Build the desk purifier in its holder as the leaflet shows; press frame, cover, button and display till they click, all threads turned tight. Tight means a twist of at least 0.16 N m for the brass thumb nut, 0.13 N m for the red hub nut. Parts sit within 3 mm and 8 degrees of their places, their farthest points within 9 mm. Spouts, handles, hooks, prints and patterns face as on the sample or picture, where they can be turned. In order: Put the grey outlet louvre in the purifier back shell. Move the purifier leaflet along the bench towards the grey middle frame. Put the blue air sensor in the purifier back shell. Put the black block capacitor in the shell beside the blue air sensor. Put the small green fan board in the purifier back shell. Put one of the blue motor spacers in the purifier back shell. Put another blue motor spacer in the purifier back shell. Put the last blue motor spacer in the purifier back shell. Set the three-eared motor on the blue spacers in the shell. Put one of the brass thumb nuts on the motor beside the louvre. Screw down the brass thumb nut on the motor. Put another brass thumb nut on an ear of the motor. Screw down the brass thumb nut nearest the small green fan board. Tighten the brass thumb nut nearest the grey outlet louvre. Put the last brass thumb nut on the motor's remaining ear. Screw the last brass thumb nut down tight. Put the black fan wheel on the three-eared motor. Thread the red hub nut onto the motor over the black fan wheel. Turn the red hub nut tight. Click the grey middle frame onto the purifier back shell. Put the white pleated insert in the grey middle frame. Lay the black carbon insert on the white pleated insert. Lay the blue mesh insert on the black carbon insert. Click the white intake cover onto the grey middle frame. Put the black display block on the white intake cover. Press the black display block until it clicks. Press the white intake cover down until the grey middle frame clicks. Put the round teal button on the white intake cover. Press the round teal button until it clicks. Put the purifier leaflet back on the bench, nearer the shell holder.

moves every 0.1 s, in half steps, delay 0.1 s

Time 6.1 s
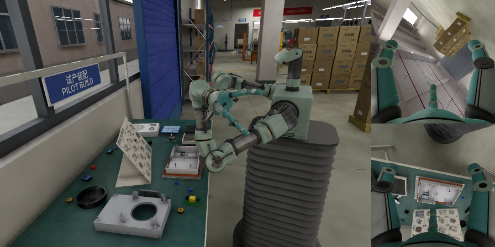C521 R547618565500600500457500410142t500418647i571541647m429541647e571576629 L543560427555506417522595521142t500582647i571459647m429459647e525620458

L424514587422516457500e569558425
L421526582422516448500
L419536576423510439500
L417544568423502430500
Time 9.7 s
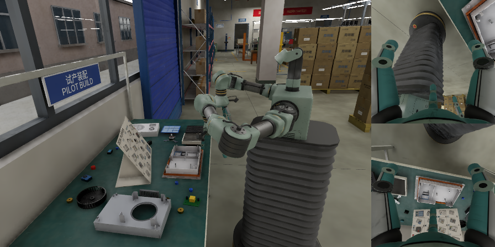C521 R547618565500600500457500410142t500418647i571541647m429541647e571576629 L536627500529595514409523535142t500582647i571459647m429459647e539584426

L480494476490508525500e508478494
L483492477491506522500e507480497
L484492481490506520500e506480495
L485492483492506520500
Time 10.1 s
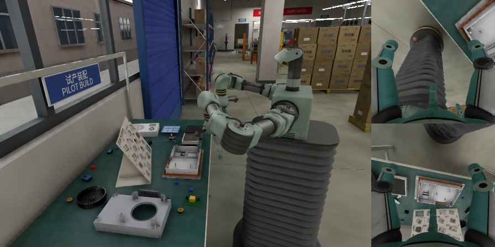C521 R547618565500600500457500410142t500418647i571541647m429541647e571575629 L532626496516598507409512539142t500582647i571459647m429459647e541581425

L486492484492506517500
L489492485493504514500
L490492487494502512500
L493492490496502511500e505488497
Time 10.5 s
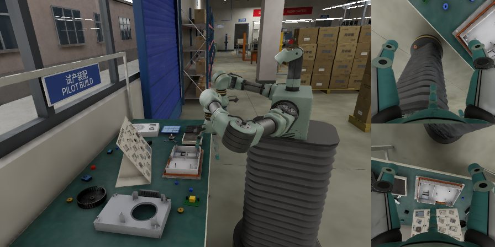C521 R547618565500600500457500410142t500418647i571541647m429541647e571575629 L528625492506600502409504541142t500582647i571459647m429459647e542579424

L495494494497502508500
L497494495497502508500
L498496496
hold
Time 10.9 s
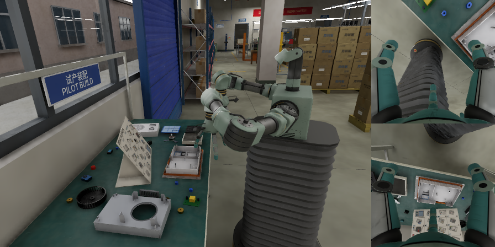C521 R547618565500600500457500410142t500418647i571541647m429541647e571575629 L527625491501600500409501542142t500582647i571459647m429459647e543577424

L502496499
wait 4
L505494502
hold
L506494504
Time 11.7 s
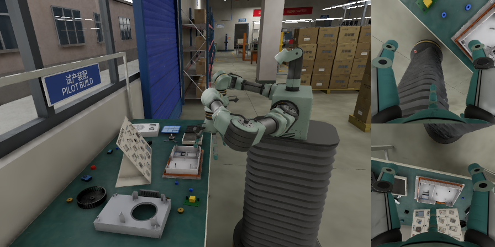C521 R547618565500600500457500410142t500418647i571541647m429541647e571575629 L527624491500600500409500542142t500582647i571459647m429459647e543577424

L505496502
hold
hold
B501500501
B507498508
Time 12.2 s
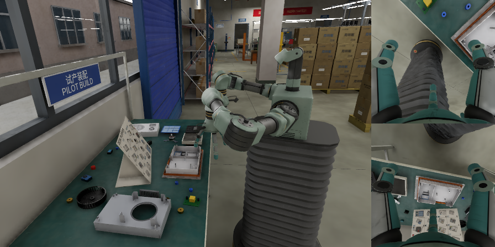C521 R547618565500600500457500410142t500418647i571541647m429541647e571575629 L527624491500600500409500542142t500582647i571459647m429459647e543577424

B517496520
B529494533
B539493544
B547492552
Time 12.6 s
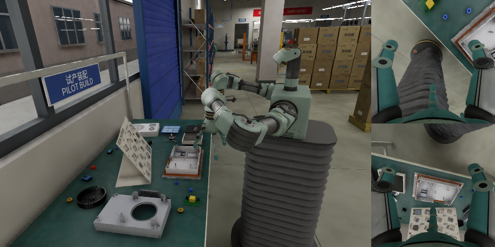C521 R541618564500600500462500408142t500418647i571541647m429541647e562576629 L525624489500600500407500538142t500582647i571459647m429459647e544577423

B551491557
B551491557
B547492554
B541493547
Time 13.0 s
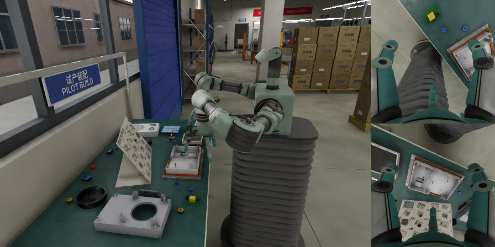C521 R522619562501600500474500403142t500418647i571541647m429541647e531576628 L516624485501600500403501525142t500582647i571459647m429459647e545577421

B532494537
B521496524
B509498511
hold
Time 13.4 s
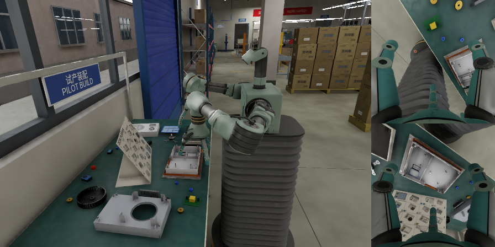C521 R506618555501600500487500401142t500418647i571541647m429541647e510575623 L510624478500600500401500512142t500582647i571459647m429459647e548577419

hold
hold
hold
hold
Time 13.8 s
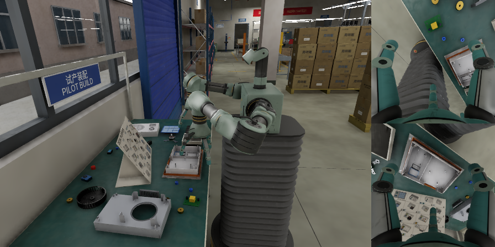C521 R507618555500600500488500401142t500418647i571541647m429541647e509575623 L512624478500600500401500512142t500582647i571459647m429459647e548577419

hold
hold
hold
R511498521500496500500 L488506501500496500500t500496500i496502500m504502500
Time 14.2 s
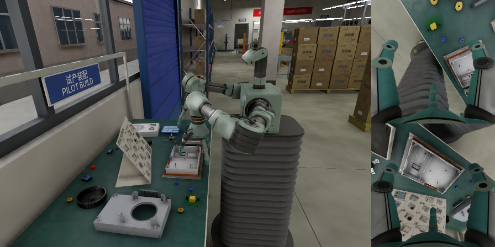C521 R506618555500600500488500401142t500418647i571541647m429541647e509575623 L510624478500600500401500512142t500582647i571459647m429459647e547577420

R514500545500492500500 L464518502500492500500t500488500i490506500m511506500
R522504582500484500500 L428538503500486500500t500488500i490506500m510506500
R530506613500478500500 L402550502500480500500t500490500i491505500m509506500
R539506636500472500500 L381562503498474502500t500494500i491505500m509506500
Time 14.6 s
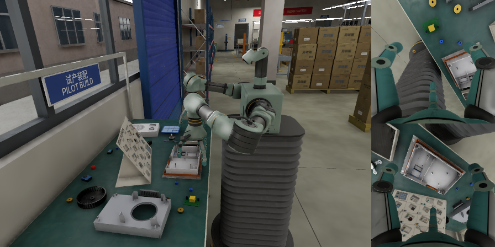C521 R508618560500600500491500400142t500418647i571541647m429541647e510576629 L506627478501600501400501508127t500572647i562464647m438464647e545577421

R543506648500470500500 L373568502498472502500t500495500i490506500m510506500
R545506650500468500500 L369570500498472502500t500495500i491506500m510505500
R545508652500468500500 L367572498500472502500t500494500i490506500m510505500
R545508652500470500500 L365572499500472502500t500493500i490506500m510505500
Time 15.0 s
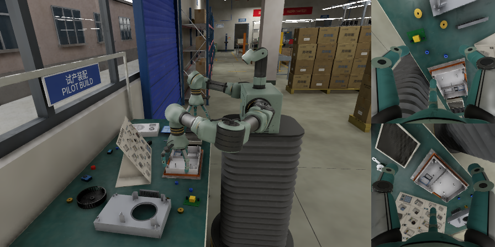C521 R513620583500600500508500400142t500418647i571541647m429541647e518577651 L486638478501600500400501494105t500564647i551471647m449471647e534580427

R545508652502470500500 L365572501500470504500t500492500i490505500m510506500
R545506652502470500500 L369570500500472504500t500491500i490506500m510506500
R547506651502468500500 L379566501499474504500t500491500i490506500m510506500
R545506652500468500500 L411560501498480502500t500491500i489506500m511506500
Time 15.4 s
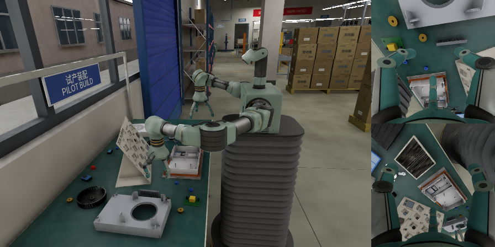C521 R520622608500600500525500403142t500418647i571541647m429541647e536578675 L463650478501600500403501477081t500554647i540477647m461477647e521585437

R547508649500470500500 L446554501t500490500i490506500m510506500
R545508648500470500500 L476544501500494502500t500488500i495503500m505503500
R543506638502472500500 L492536499t500488500i496502500m504502500
R536504614502476500500 L498522500t500494499i498501499m502501499
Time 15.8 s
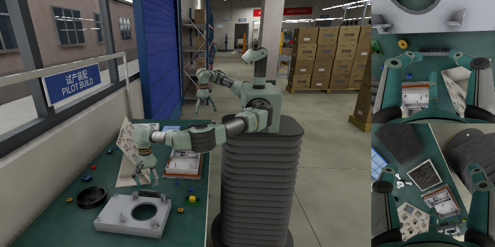C521 R527623633499600499541500409142t500418647i571541647m429541647e562579692 L451660478501600500405500469055t500542647i529484647m472484647e513591445

R527502585502482500500 Lt500492497i487507495m513507495
R514502551502488500500 L500502500t500496500i499500500m501500500
Lt500493499i493504498m507504498
Lt500484496i484509493m515509493
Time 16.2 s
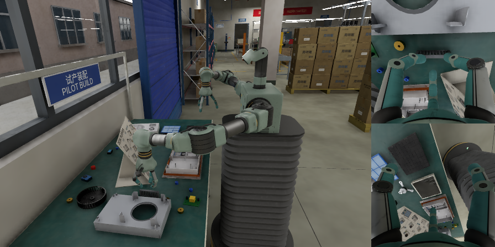C521 R532624649500600499552500414142t500418647i571541647m429541647e579581699 L451663478500600500405500469038t500532645i521488645m479488645e513592446

Lt500500501i504498501m495498501
Lm491495503
hold
hold
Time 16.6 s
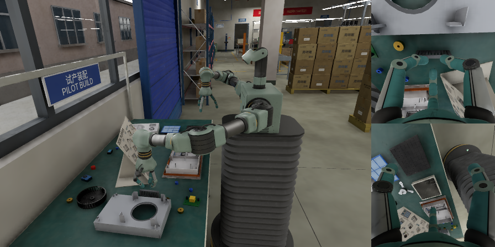C521 R532624650500600500552500415142t500418647i571541647m429541647e580581699 L451663478500600500405500469034t500527646i521488645m479488645e513593446

R504496500
R504494498 L502498498
hold
hold
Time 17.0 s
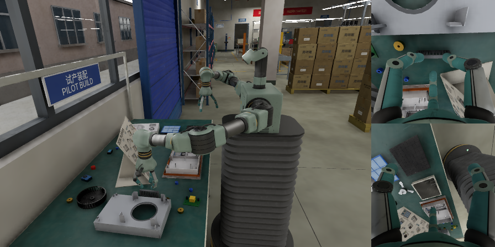C521 R532624650500600500552500415142t500418647i571541647m429541647e580581699 L451663478500600500405500469044t500531647i526485646m474485646e513592446

L502498498
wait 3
L502508498
L501520496500498500500
L501534494
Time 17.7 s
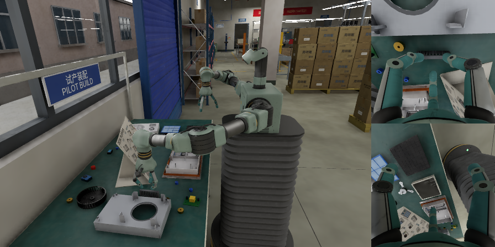C521 R532624650500600500552500415142t500418647i571541647m429541647e580581699 L451663478500600500405500469044t500531647i526485646m474485646e513593446

R502498500 L501538494
L501538496
L502534498
L504522500
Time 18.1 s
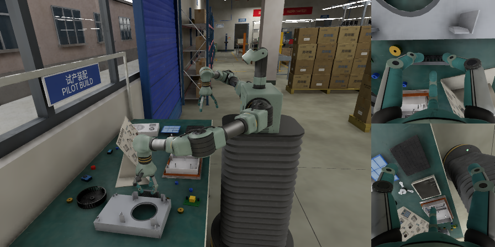C521 R532624650500600500552500415142t500418647i571541647m429541647e580581699 L450670477500600500405500468044t500531647i526485646m474485646e513596446

hold
hold
L502498500t500495499i497502500m503502500
Lt500494499i496502500m504502500
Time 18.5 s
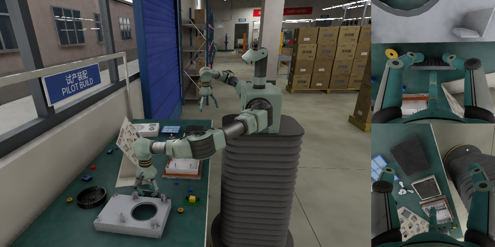C521 R532624650500600500552500415142t500418647i571541647m429541647e580581699 L451673477500600500405500468044t500531647i526485646m474485646e513598446

Lt500495500m504502500
Lt500496500i496502500m504502500
Lt500496500i496502500m504502500
Lt500495500i496502500m504502500
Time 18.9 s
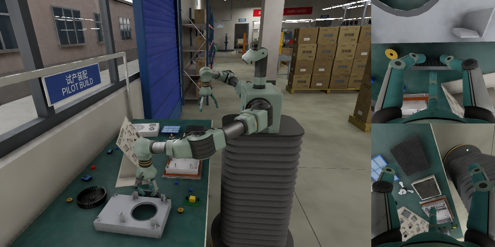C521 R532624650500600500552500415142t500418647i571541647m429541647e580581699 L451673477500600500405500468034t500525646i522487646m478487646e513598446

Lt500496500i496502500m504503500
Lt500496500i496502500m504503500
Lt500496500i496502500m504503500
Lt500496500i496502500m504502500
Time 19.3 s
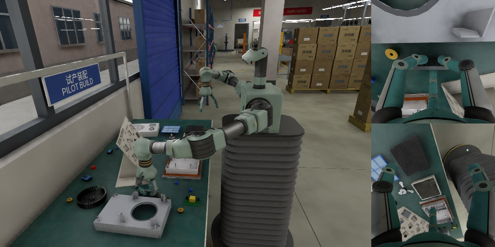C521 R532624650500600500552500415142t500418647i571541647m429541647e580581699 L451673477500600500405500468024t500519646i518489646m483490647e513598446

Lt500496500i496503500m504502500
Lt500496500i496503500m504502500
Lt500495500i496503500m501500500
Lt500501500i495503500
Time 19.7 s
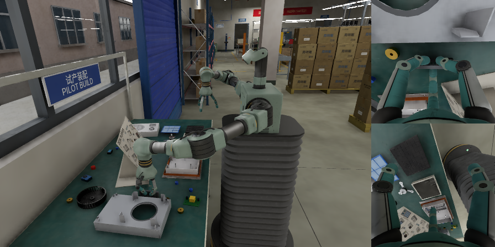C521 R532624650500600500552500415142t500418647i571541647m429541647e580581699 L451673477500600500405500468016t500515647i514492647m486492647e513598446

Li495503500
Li494503499m500501499
Li494503499
Li493503499
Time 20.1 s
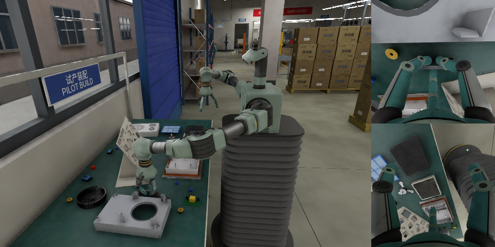C521 R532624650500600500552500415142t500418647i571541647m429541647e580581699 L451673477500600500405500468014t500516647i510495648m485492647e513598446

Lt500497499i495502497m505502498
Lt500491496i489506492m513506494
Lt500486493i483509487m520509489
Lt500487493i481509487m521509488
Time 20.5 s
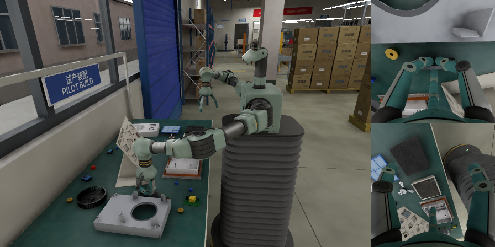C521 R532624650500600500552500415142t500418647i571541647m429541647e580581699 L451673477500600500405500468009t500513646i507497646m484494647e513598446

Li482508488
hold
Lt500490495
hold
hold
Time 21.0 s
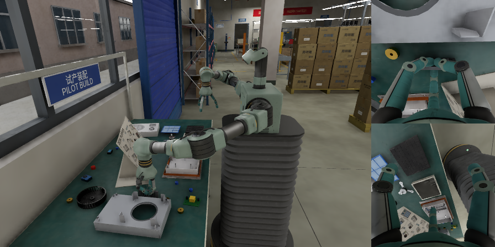C521 R532624650500600500552500415142t500418647i571541647m429541647e580581699 L451673477500600500405500468005t500510644i506498645m485494646e513598446

Rt500508500i493496500m507496500 L504478503
Rt500512500i490494500m510494500 L510460513500504500500e498474500
Rt500511500i490494500m510494500 L527442539500524500500
Rt500508499i491495499m509495499 L545438567500550500500
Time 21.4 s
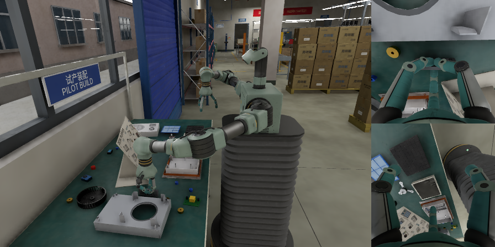C521 R532624650500600500552500415132t500426647i564537647m436537647e580581699 L451671477500600500405500468005t500510644i506498645m485494646e513596446

Rt500506500i491495500m509495500 L564436595500572500500
Rt500505500i491495500m509495500 L572436612500582500500
Rt500506500i490494500m510494500 L576440622500588500500
Rt500507500i490494500m510494500 L572444628500588500500
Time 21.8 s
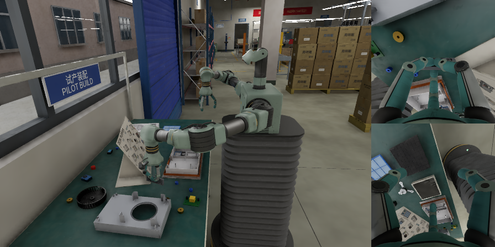C521 R532624650500600500552500415109t500435647i553531647m447531647e580582699 L459661490499600500400499501005t500510644i506498645m485494646e513589446

Rt500508500i490494500m510494500 L557456634500590500500
Rt500508500i490494500m510494500 L542468640500590498500
Rt500508500i490494500m510494500 L524482646500590498500
Rt500508500i490494500m510494500 L513490650500588498500
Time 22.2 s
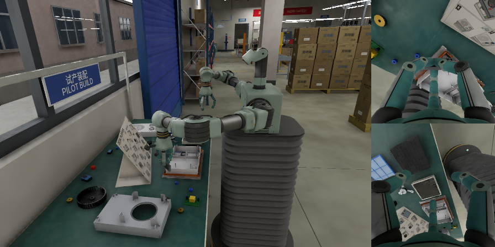C521 R532624650500600500552500415085t500444647i541524647m459524647e580582699 L469653512499600500413499549005t500510644i506498645m485494646e508584454

Rt500508500i495497500m505497500 L506496648500586500500
Rt500511500i495497500m505497500 L505502636502582500500
Rt500512500i496498500m504498500 L504512600502560500500
Rt500505500i498499500m502499500 L504524562502538500500
